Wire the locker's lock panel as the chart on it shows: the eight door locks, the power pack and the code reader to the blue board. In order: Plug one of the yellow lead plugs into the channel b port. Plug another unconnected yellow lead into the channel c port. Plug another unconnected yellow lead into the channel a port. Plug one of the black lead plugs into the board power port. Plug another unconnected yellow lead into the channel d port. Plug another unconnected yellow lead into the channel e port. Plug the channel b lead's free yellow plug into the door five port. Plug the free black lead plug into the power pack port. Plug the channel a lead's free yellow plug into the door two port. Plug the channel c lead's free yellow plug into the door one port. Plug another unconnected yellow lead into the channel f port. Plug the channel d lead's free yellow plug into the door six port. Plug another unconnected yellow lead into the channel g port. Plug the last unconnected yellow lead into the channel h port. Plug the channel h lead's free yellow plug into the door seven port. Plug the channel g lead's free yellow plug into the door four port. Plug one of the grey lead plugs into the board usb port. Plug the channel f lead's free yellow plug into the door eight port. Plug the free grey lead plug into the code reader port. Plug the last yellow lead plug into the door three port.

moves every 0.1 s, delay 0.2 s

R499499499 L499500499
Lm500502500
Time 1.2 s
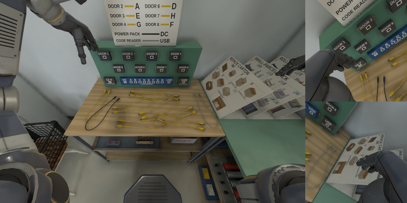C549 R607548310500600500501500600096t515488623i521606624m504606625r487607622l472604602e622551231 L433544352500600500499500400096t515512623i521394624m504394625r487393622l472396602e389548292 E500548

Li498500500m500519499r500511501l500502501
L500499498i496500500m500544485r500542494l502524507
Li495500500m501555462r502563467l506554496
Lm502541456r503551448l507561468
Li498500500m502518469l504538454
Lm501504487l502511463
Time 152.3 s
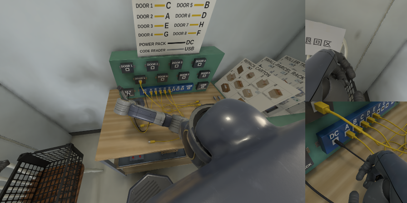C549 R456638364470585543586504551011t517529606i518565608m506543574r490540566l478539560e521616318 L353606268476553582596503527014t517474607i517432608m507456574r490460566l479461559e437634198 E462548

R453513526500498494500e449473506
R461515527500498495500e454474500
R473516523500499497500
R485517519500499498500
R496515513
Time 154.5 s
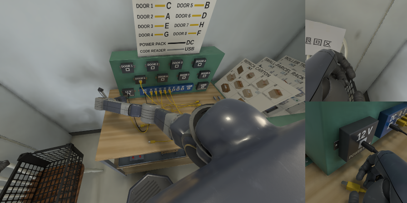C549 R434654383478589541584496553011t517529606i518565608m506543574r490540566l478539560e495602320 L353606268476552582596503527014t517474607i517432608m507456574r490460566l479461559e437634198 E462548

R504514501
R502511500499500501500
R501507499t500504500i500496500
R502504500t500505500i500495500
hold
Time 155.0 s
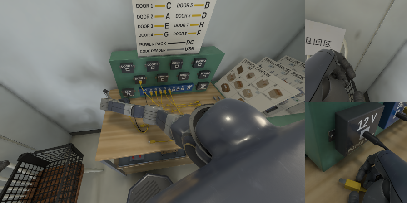C549 R436661384475589538585501553010t517529606i518565608m506543574r490540566l478539560e497604320 L353606268476552582596503527014t517474607i517432608m507456574r490460566l479461559e437634198 E462548

R501500499i500495500
Ri500495500
Rt500502500i500497500
Rt501502498i501497498r500500499l500500499
Rt501511494i502490493m500500497r500500497l501500498
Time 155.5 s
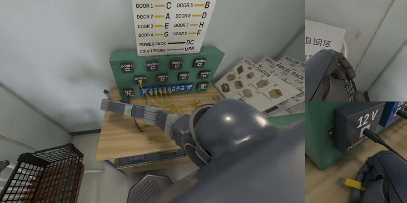C549 R436662384475589538584501554003t517533607i518558608m506543574r490540566l478539560e496605319 L353606268476552582596503527014t517474607i517432608m507456574r490460566l479461559e437634198 E462548

Rt502518489i504483488l501500497
R500498499t502519488i504482487m500500497r500500497
R498495498t503521487i505480486m500500497r500500497l501500497
R496490497m500500497r500500497
R495482495m500500497r500500497l500500498
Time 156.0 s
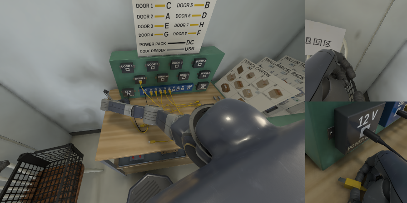C549 R435661384475589538584501554001t518535606i518558608m507544570r490540562l479539556e496604319 L353606268476553582596503527014t517474607i517432608m507456574r490460566l479461559e437634198 E462548

R494474493500500501500i505479486m500500497r500500497l500500498
R496464491499501503500e504493508
R500456490498501504500m500500497r500501498l500501498e508493511
R506451490498501505500e512495511
R512448489497502507500m500500497r500501498l500501498e515497511
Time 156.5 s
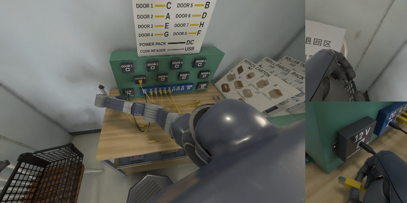C549 R433642379471589536585506553001t519534607i518558608m507544566r490540558l479540553e498602323 L353606268476552582596503527014t517474607i517432608m507456574r490460566l479461559e437634198 E462548

R518448488496503510500e518499510
R523450487495504513500e520500509
R528452487494504515500t501521486m500501499r499501499l500501499
R530454486494504516500e524500508
R529461487494504516500e534482521
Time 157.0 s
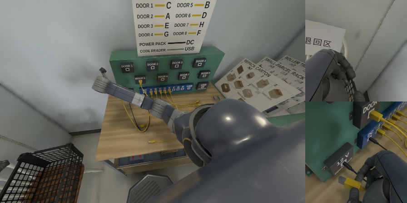C549 R442617373455584532584527547001t519534607i518558608m507544563r490541557l478541551e509602328 L353606268476552582596503527014t517474607i517432608m507456574r490460566l479461559e437634198 E462548

R526467489494504514500m500501500r500502500e541470527
R527471491494504513500e541473520
R533470494492504517500e541489508
R539471498490505523500e540508496
R544477506489507527500e539523485
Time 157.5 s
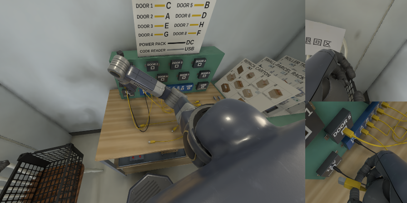C549 R459596367432568527573559535002t518534607i518558609m507545563r490543556l478541551e530593336 L353606268476553582596503527014t517474607i517432608m507456574r490460566l479461559e437634198 E462548

R548484514488508530500e536530476
R550489519487508532500e532533470
R550493522487508532500e524531469
R546496523489508530500e515525473
R540497523490507527500e509519479
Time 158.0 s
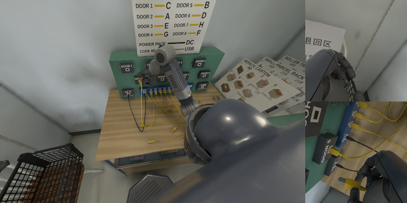C549 R481588375409530527534593510002t518534607i518558609m507545563r490543556l478541551e547608323 L353606268476552582596503527014t517474607i517432608m507456574r490460566l479461559e437634198 E462548

R530500521492505521500e504511487
R520502518495504514500e502506493
R510503513497503508500
R502503508
R499502504
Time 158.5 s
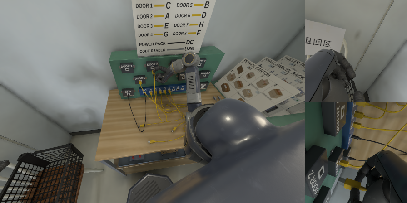C549 R496587387406501534500600496002t518534607i518558609m507545563r490543556l478541551e550614316 L353606268476553582596503527014t517474607i517432608m507456574r490460566l479461559e436634197 E462548

hold
hold
R501499498
hold
R500499498i505479484
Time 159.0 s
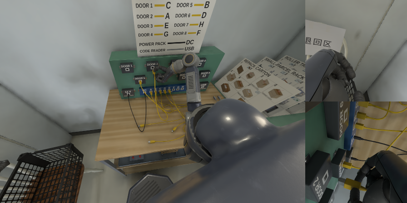C549 R496588388406501534500600496002t518534607i518558609m507545563r490543556l478541551e550614317 L353606268476553582596503527014t517474607i517432608m507456574r490460566l479461559e437634198 E462548

hold
R499499498
R500499498
hold
hold
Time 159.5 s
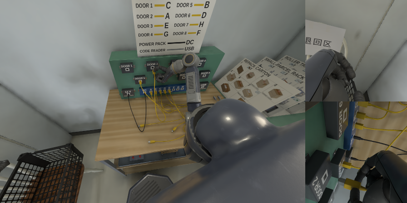C549 R496588388406501534500600496002t518534607i518558609m507545563r490543556l478541551e550614317 L353606268476553582596503527014t517474607i517432608m507456574r490460566l479461559e437634197 E462548

hold
hold
hold
hold
hold
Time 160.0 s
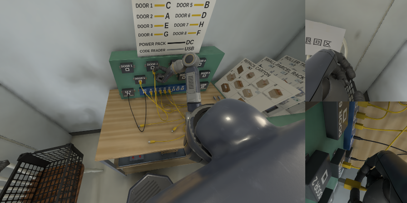C549 R496588388406501534500600496002t518534607i518558609m507545563r490543556l478541551e550614317 L353606268476553582596503527014t517474607i517432608m507456574r490460566l479461559e437634197 E462548

hold
hold
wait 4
R499499502500499499500
R498498506500498498500
R498498510499498498500
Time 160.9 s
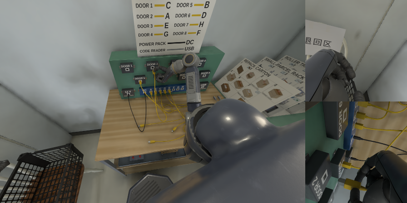C549 R496588388406502534500600496002t518534607i518558609m507545563r490543556l478541551e550613317 L353606268476553582596503527014t517474607i517432608m507456574r490460566l479461559e437634198 E462548

R498499512
R498499512500500499500
R498499510
R499499506
R500499504t502520487i505479483
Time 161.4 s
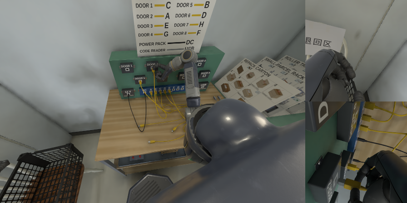C549 R495588394405504532503600495002t518534607i518558609m507545563r490543556l478541551e549609322 L353606268476553582596503527014t517474607i517432608m507456574r490460566l479461559e437634197 E462548

R500499503
hold
hold
hold
hold
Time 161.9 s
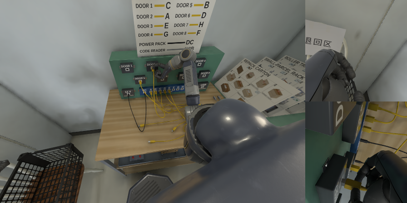C549 R494588396405505532503600495002t517535606i518558609m507545563r490543556l478541551e549608323 L353606268476553582596503527014t517474607i517432608m507456574r490460566l479461559e436634198 E462548

hold
hold
R500498502
R500497504
R500497506
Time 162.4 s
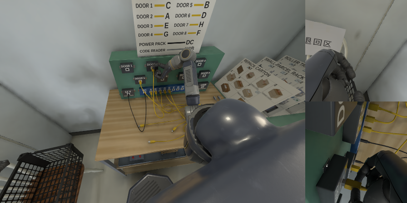C549 R494588396405505532503600495002t517535606i518558609m507545563r490543556l478541551e549608323 L353606268476552582596503527014t517474607i517432608m507456574r490460566l479461559e436634198 E462548

R500498507
R500498509
R500498509
R501497508t506520489
R501497506
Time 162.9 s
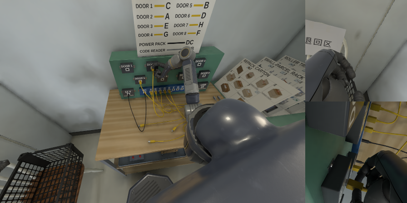C548 R494588399405505532503600495002t514535606i518558609m507545563r490543556l478541551e549607325 L352606269476552582596503527014t517474607i517432608m507456574r490460566l479461559e436634198 E462548

R500497505
hold
R500498503
R500499501
R500499500
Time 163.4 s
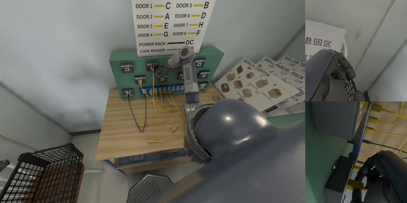C548 R494588399405505532503600495002t514535606i518558609m507545563r490543556l478541551e549607325 L352606269476552582596503527014t517474607i517432608m507456574r490460566l479461559e436634198 E462548

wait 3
R500498500t506515492i504483488
Rt502505498i501493497
Rt500499500i500501500
Rt500498500i500502500
Rt500496502i500504500
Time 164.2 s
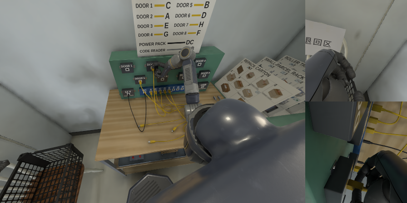C549 R494588399405504532503600495003t514534606i518559609m507545563r490543556l478541551e549607324 L353606268476553582596503527014t517474607i517432608m507456574r490460566l479461559e436634198 E462548

R500499499t500495502i500504500
Rt501493500i499509499m500499505r500498503l500500503
Rt502495499i499506499m500498507r500499503l500499503
Rm500498507r500498507l501498506
Rt502500500m500500506r500500504l500499503
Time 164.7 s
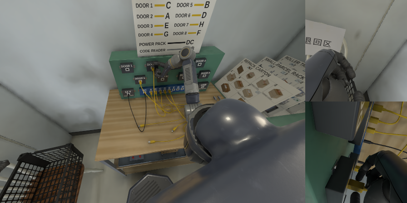C549 R494587399405504532503600495014t515527607i517567608m507544567r490542558l478541553e549607324 L353606268476553582596503527014t517474607i517432608m507456574r490460566l479461559e437634197 E462548

R501499497t501500500m500500505r500500504
R505499494r500500502l500500502
R511500489501499499500r500500502
R517502484502499497500
R524506479505499492500r500499501l501500502e514508487
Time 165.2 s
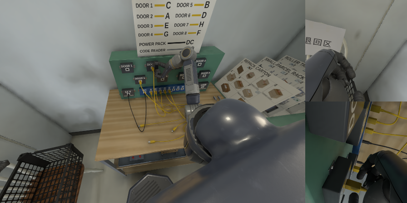C549 R496588396405505532504600496014t517526606i517568608m507543574r490541564l478540557e550608323 L353606268476553582596503527014t517474607i517432608m507456574r490460566l479461559e437634197 E462548

R530513475509498485500r500499501e518509482
R534521474513497478500e523510476
R535527474517496472500r500500501e526511470
R535531474519495468500e520515465
R535533474519495467500e510521459
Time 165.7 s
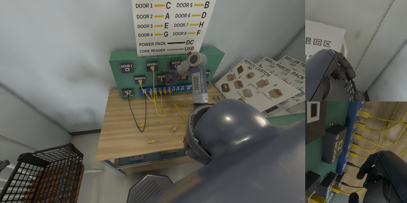C549 R513598384410530531536592516014t517526606i517568608m507543574r490540566l479540559e561614310 L353606268476553582596503527014t517474607i517432608m507456574r490460566l479461559e437634198 E462548

R533532475519495468500
R529528477517496471500
R522522482513497477500
R515515488509498484500e477517470
R509509493505499491500e479512481
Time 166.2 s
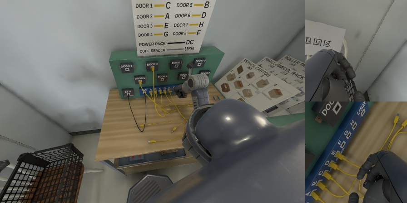C549 R532616371435564541575547546014t517526606i517568608m507543574r490541566l479540559e559627286 L353606269476553582596503527014t517474607i517432608m507456574r490460566l479461559e436634198 E462548

R504504496502500496500
hold
hold
hold
hold
hold
